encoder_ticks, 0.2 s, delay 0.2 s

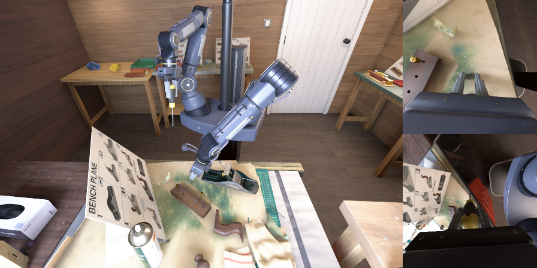R joints -129 36 -122 122 14 66 96, 299 -140 317, 24 6 -97, -96 14 -23, 32. L joints 7 53 19 105 -31 24 128, 458 34 23, 4 -40 -91, -99 -10 0, 22. Torso joints 586. Base. Camera 939 345 670, -71 -38 -59, -44 90 -5
578,2455,657,3432,2205,2798,3143,32,2124,2654,2268,3238,1701,2319,3507,22,586,0,0,2048

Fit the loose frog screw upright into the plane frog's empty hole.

577,2455,657,3432,2205,2798,3142,0,2108,2638,2270,3238,1710,2336,3516,22,586,0,0,2048
